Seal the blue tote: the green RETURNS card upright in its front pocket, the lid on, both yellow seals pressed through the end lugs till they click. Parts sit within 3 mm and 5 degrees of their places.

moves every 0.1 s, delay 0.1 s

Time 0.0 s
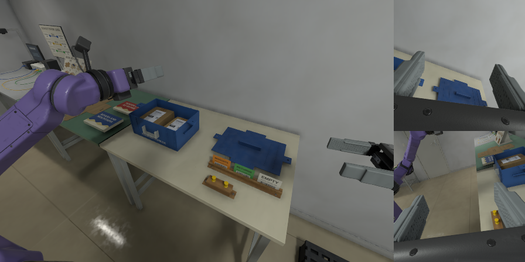C537 R575564315408507538539514591094e609528219 L465538371556507582580472447094e378578282 E525537

hold
E500509
E500531
E500553
E500562
E500548
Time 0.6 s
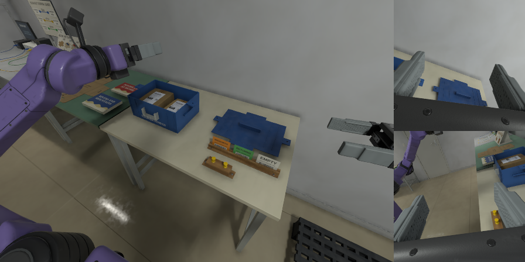C547 R575561317408507538539514591094e609524221 L464534373556507582581472447094e377574283 E525547

hold
hold
hold
hold
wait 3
B501500505
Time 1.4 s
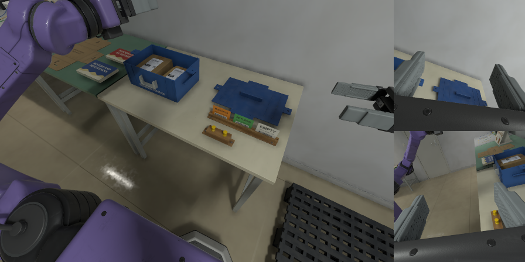C552 R575559318408507538539514591094e609522222 L464532375556507583581472448094e377572284 E525552

B502500515
B504500528
L498500501 B506500541
R498500502 B508500552
B509501561
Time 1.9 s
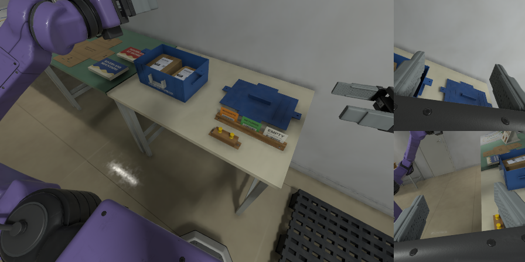C552 R575559318408507538539514591094e609522225 L464532375556507583581473448094e376572282 E525552

L499500500 B510501568
L498500499 B511501573
B512501576
R499500500 B512501578
B512501577
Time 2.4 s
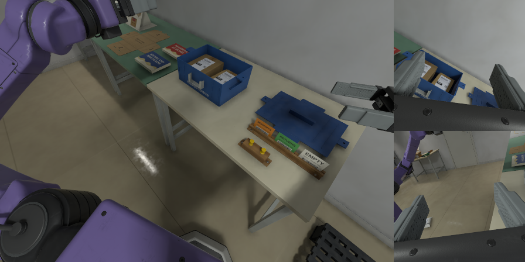C552 R575559319408507538538514591094e609522226 L464532374556507583581472448094e376572281 E525552

B511501573
B511501568
B509501561
L501500500 B508500552
B506500541
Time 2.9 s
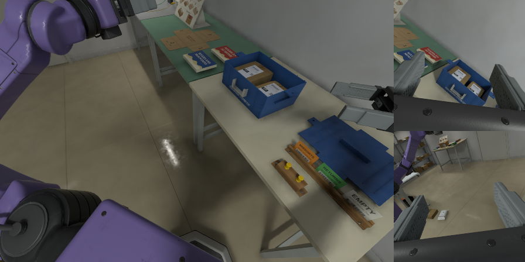C553 R574559319408507538538515591094e609522224 L464532374556507582581472448094e376572282 E525552

R501499499 B505500530
R502500499 L502500499 B503500518
R502500498 B503500507
R502500498 L502499499 B510500500
L502499500 B522500499
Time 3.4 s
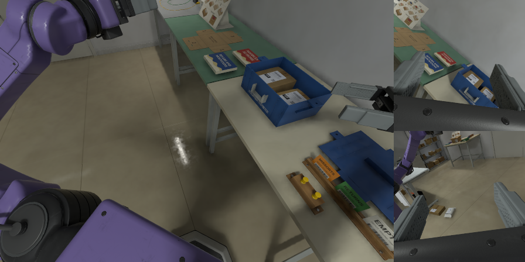C552 R575559318408507538539514591094e610522223 L464532374556507582581472447094e378572285 E525552

B536500499
B547500500
L502503506 B556500500
B561500500
B564500500
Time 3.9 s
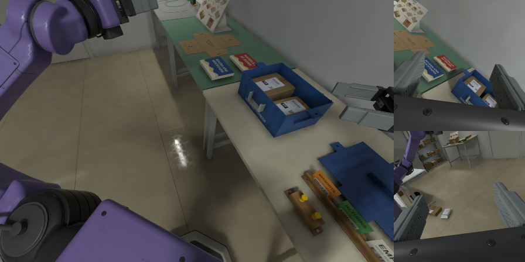C553 R575559318408507538539514591094e611522225 L464532375556507583581472448094e379572287 E525552

B563500500
B559500500
B551500500
B541500500
B530500500
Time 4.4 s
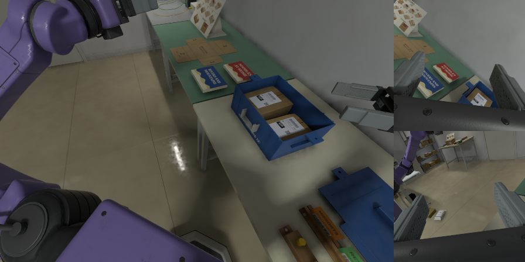C553 R575559318408507538538515591094e609522223 L464533374556507582581472448094e378572285 E525552

B517500500
B505500498
B499500491
B499500481
B500500469
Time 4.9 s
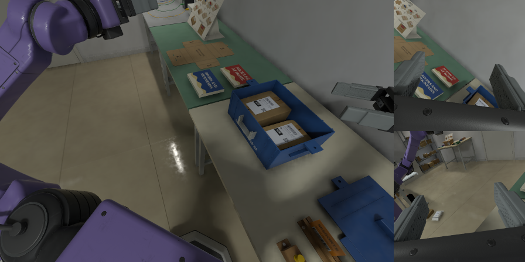C552 R575559318408507538538514591094e610522221 L464532375556507583581472448094e378572286 E525552

L503501502 B500500459
R503501501 B500500449
L502499499 B500500441
B500500434
B500500429
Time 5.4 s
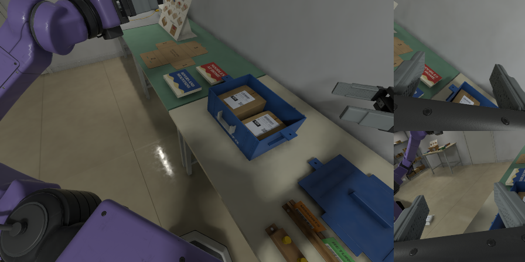C552 R575559318408507538539515591094e609522219 L465532375556507582581472448094e379572288 E525552

B500500424
L501500501 B500500421
R500500499 L501500500 B500500419
B500500419
B500500420
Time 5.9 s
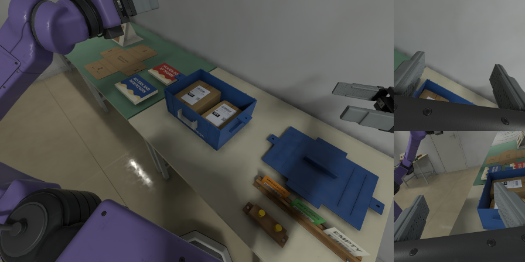C553 R575559318408507538539515591094e609522218 L465532375556507583581472448094e380572288 E525552

B500500423
B500500427
B500500432
B500500439
L499500499 B500500447
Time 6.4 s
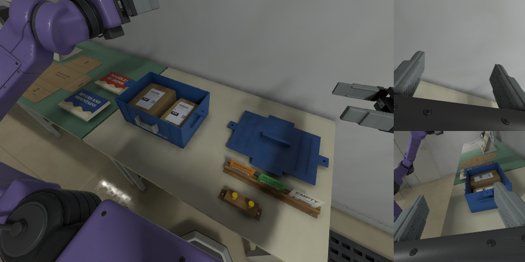C552 R575559318408507538539514591094e609522219 L465532375556507583581472448094e379572287 E525552

B500500456
L498500500 B500500466
B500500476
R498500501 L498500500 B500500487
L498500500
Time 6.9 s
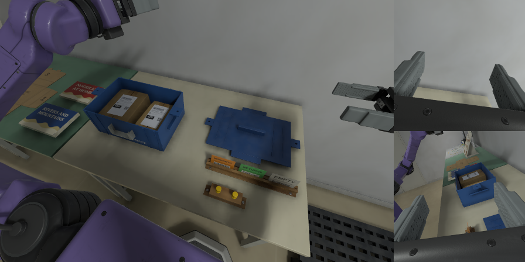C552 R575559318408507538539514591094e609522221 L465532375556507583581473448094e378572285 E525552

hold
hold
hold
hold
L508507495500503503460
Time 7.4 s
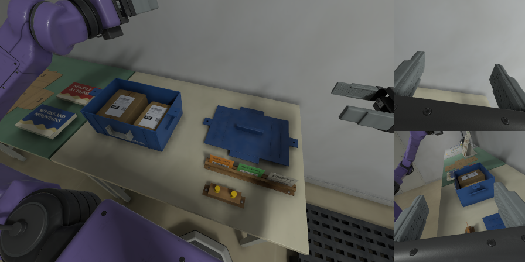C552 R575559318408507538539514591094e609522222 L464532375556507583581472448094e378572284 E525552

L516516489499507506460
L524524484499510509460
L528527482499511510471
L533531479499513512500
L537536476499515514500
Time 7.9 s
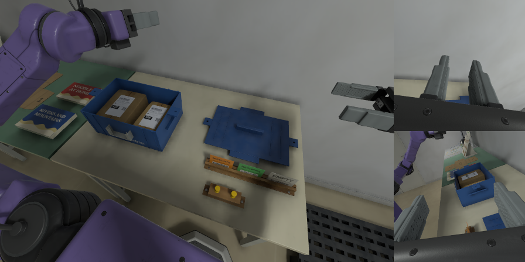C552 R575559318408507538539514591094e609522222 L473541369564515575576480438026e378572285 E525552

L538539474498517515500
L539539473498517515500
L538539473498517515500
L539539473498517515500
L538540473498517515500
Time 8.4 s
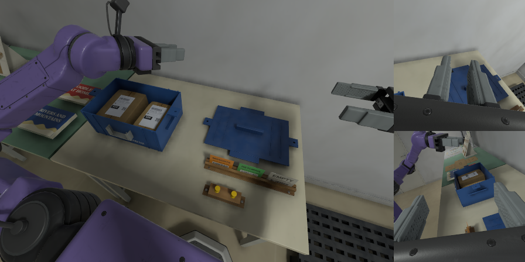C552 R575559318408507538539514591094e609522222 L491558358576533556561495421026e380571291 E525552

L538540473498516515500
L537540473498516514500
L536539473499516514500
L536539473499517515500
L536539473499517515500e529498535
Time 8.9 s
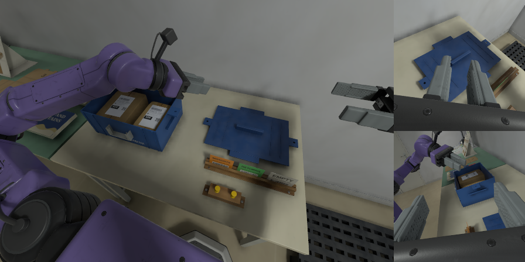C552 R575559318408507538539514591094e609522222 L508577346578552535539504408026e388568304 E525552

L536540473498517515500e533501536
L535539473498516515500e537500535
L535539473498516515500
L535538473498516515500
L534539473499516515500
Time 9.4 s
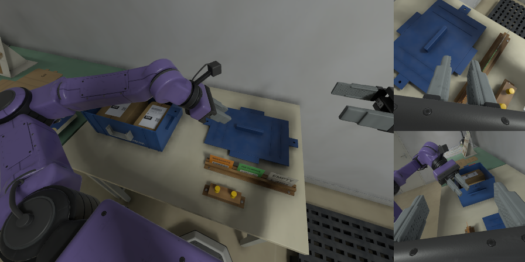C552 R575559318408507538539514591094e609522222 L525595333570571514512508401026e406568320 E525552

L534538473499516514500
L533538473499516514500
L533537474498516514500
L531536476498515514500
L528533478499514513500
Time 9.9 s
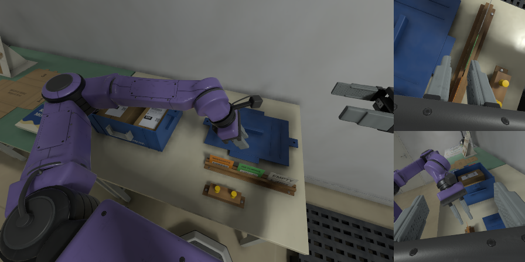C552 R575559318408507538539514591094e609522222 L540613322553585496485505401026e430567331 E525552

L523530482499512510500
L518528486499509508500
L510526491
L504521496500502502500
L500514499
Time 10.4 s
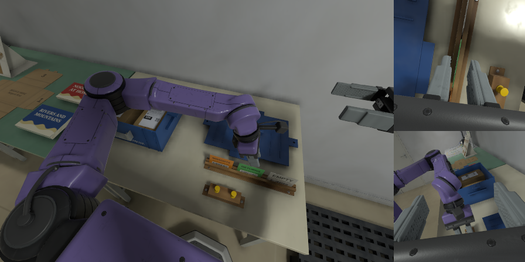C552 R575559318408507538539514591094e609522222 L549626315539591487470500405026e445569333 E525552

L500506500
hold
hold
L500506499
L500513499
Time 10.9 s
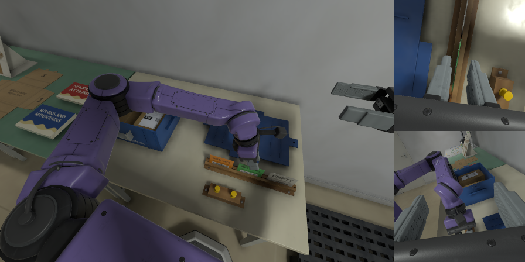C552 R575559318408507538539514591094e609522222 L549629315539591487470500405026e445570333 E525552

L499520499
L499522500
L500520500501501499500
L500515500
L500509500
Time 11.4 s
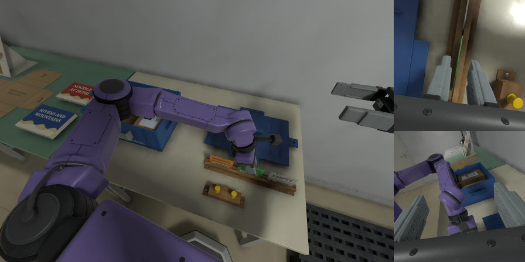C552 R575559318408507538539514591094e609522222 L549638315539591488469501405026e445574333 E525552

hold
hold
hold
L500500500500500500474
hold
hold
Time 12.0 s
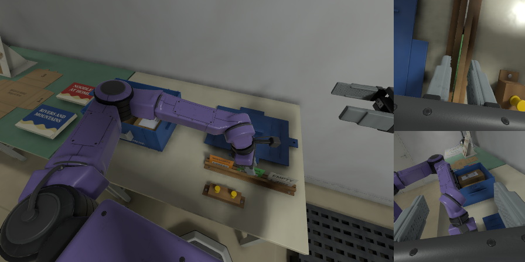C552 R575559318408507538539514591094e609522222 L549639315539591488469501405001e445575333 E525552

hold
L500496500
L500489500
L500480500e498494500
L499473500
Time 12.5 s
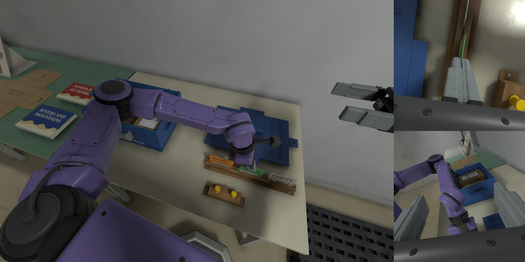C552 R575559318408507538539514591094e609522222 L549636315539591488469501405000e445573333 E525552

L500472500
L500476499
L500485499
hold
hold
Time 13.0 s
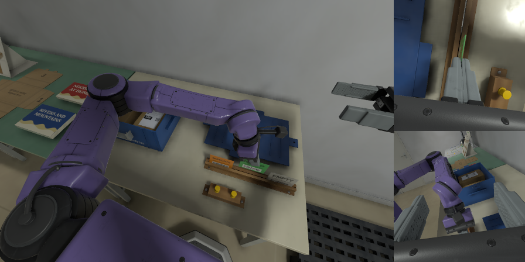C552 R575559318408507538539514591094e609522222 L549626315540591488469501405000e444569333 E525552

hold
L500490500
L498479500
L489469503
L478467506
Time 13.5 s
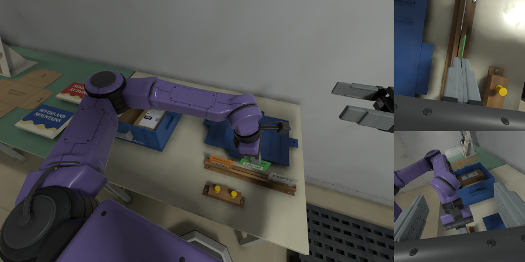C552 R575559318408507538538514591094e609522222 L548620315540591488469501405000e443566333 E525552

L462471511
L450478514
L442483517
L439486517499500501500
L438486517
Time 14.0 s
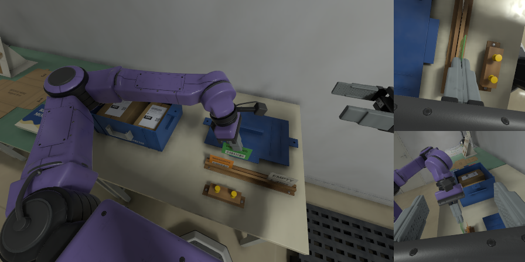C552 R575559318408507538538514591094e609522222 L526609321540591488469501405000e421563327 E525552

L438486517
L438486517
L438486517
L438486517
L438487517
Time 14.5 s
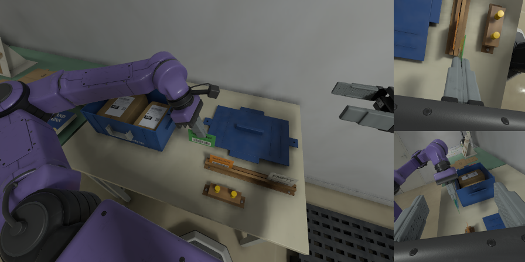C552 R575559318408507538538514591094e609522222 L498603328540591488469501405000e396565313 E525552

L438488517
L437490518
L437494518
L436496518
L436498518
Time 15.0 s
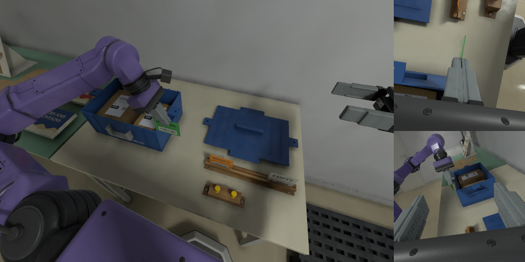C552 R575559318408507538538514591094e609522222 L470599336540591488469501405000e382571295 E525552

L436499518
L437501518e488507474
L437501518e490504477
L436501518e493502481
L437501517e495501486
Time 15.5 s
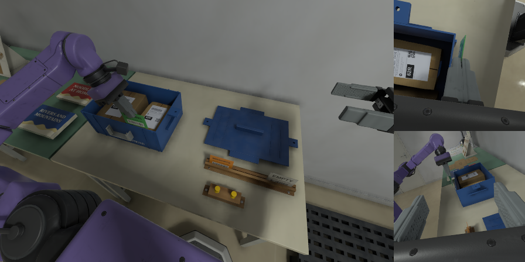C552 R575559318408507538539515591094e609522222 L441599344540591487469500405000e377575283 E525552

L442502516
L450505514
L465511510
L481515506
L493513502
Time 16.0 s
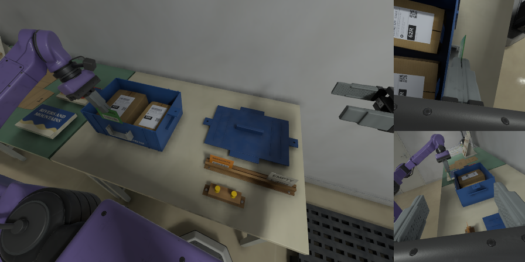C552 R575559318408507538539514591094e609522222 L422602349540591487469500405000e376575279 E525552

hold
hold
hold
L499508500
L499517500
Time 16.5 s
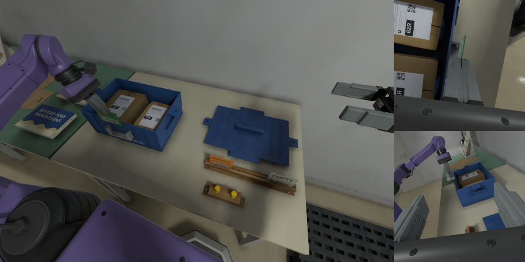C552 R575559318408507538539514591094e609522222 L421604349539591487469500405000e376575279 E525552

L499524500
L500525499
L500522499
L500517499
L500513500
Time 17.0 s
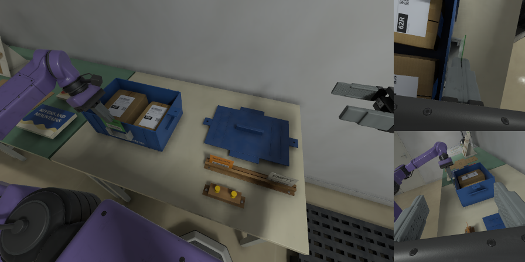C552 R575559318408507538539514591094e609522222 L421614349539591487469500405000e375577277 E525552

L500513500
L500516500
L500520500
L500521500
L500518500
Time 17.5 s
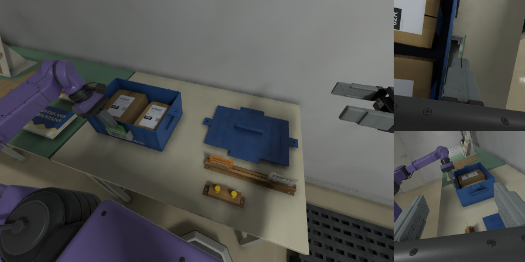C552 R575559318408507538539514591094e609522222 L421622349539591487469500405000e375578276 E525552

L500511500
L500505500
hold
hold
hold
L500501500500500500510
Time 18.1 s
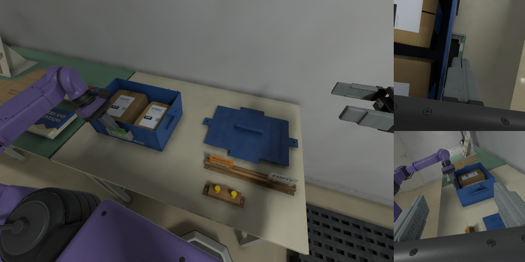C552 R575559318408507538539514591094e609522222 L421625349539591487469500405000e375578276 E525552

L500501500500500500507
hold
hold
L500494500
L500485499
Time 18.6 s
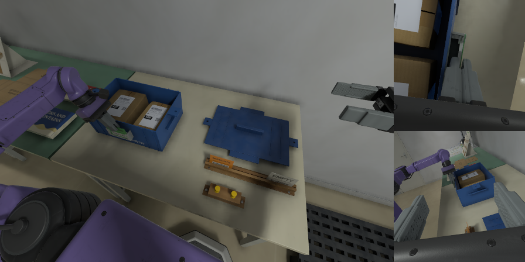C553 R575559318408507538539515591094e609522222 L421625349539591487469500405004e375578275 E525552

L501475499
L503466500
L513466501
L526474503
L541485504499500500500
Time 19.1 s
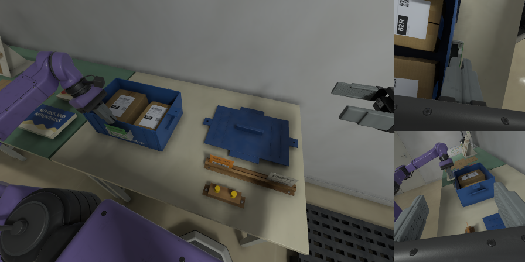C552 R575559318408507538539514591094e609522222 L425612349539591488469500405004e376577278 E525552

L553494506
L560498507499500499540
L563500507500500499540
L564500507500500499533
L564501507
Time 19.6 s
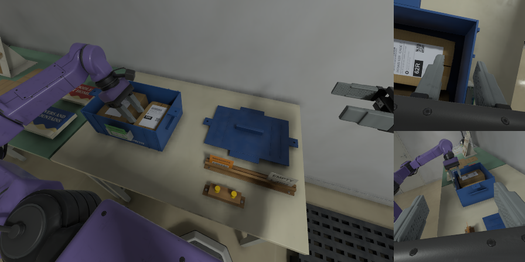C552 R575559318408507538539514591094e609522222 L451610353539591486469499405046e381573293 E525552

L564501507500499498500
L563503507
L563504507e529493537
L563506507e532495536
L564508507e536494535
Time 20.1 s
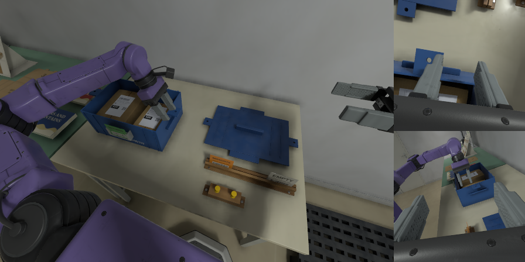C552 R575559318408507538539514591094e609522222 L480612356540591486469499405046e393568310 E525552

L563509507e540495534
L563510507
L563511507501500498500
L562513508
L562514508
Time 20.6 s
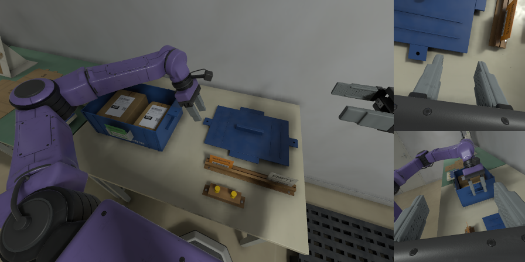C552 R575559318408507538539514591094e609522222 L508616360541590486469499405046e413567325 E525552

L562515508
L562516507500499499500
L562516507
L561516507
L560515508501500498500
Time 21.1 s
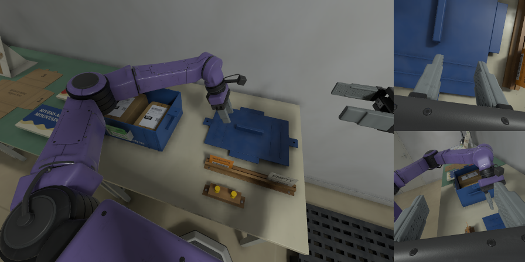C552 R575559318408507538539514591094e609522222 L536623363541590485469499405046e439569332 E525552

L557515507
L550515506
L540517505501499499500
L528518504
L515520503
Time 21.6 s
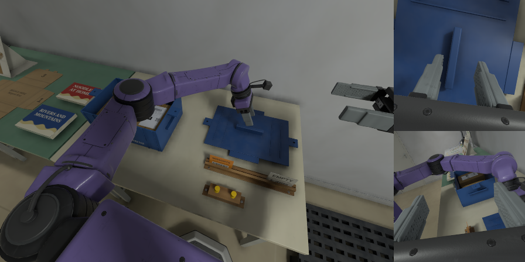C552 R575559318408507538539514591094e609522222 L557630366542589486469499405046e461574331 E525552

L505517502
hold
hold
hold
hold
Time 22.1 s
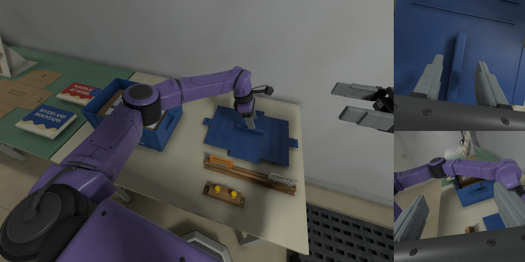C552 R575559318408507538539514591094e609522222 L559635366543589486470500405046e463576331 E525552

L500508501
L500516501
L500524500
L499525500
L499523500
L499518500
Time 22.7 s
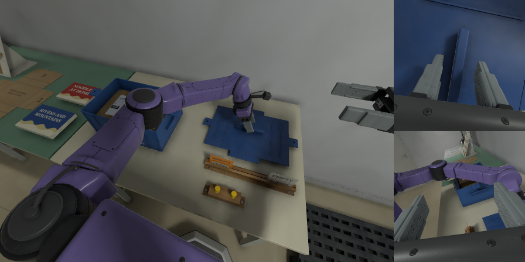C552 R575559318408507538539514591094e609522222 L558643366543589486470500405046e464581330 E525552

L500511500
L500505500
hold
hold
hold
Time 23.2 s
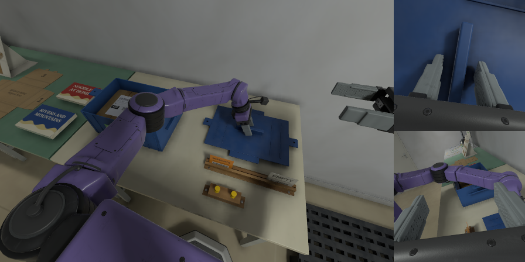C552 R575559318408507538539514591094e609522222 L558647366543589487470500405046e465582330 E525552

L500500500500500500460
L500500500500500500460
L500500500500500500475
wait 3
L500490500
L500479500
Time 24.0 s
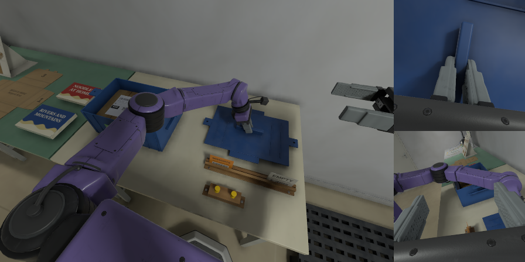C552 R575559318408507538539514591094e609522222 L558647366543589487470500405016e465582330 E525552

L498463501
L493452501
L485445502
L477443502
L466446504
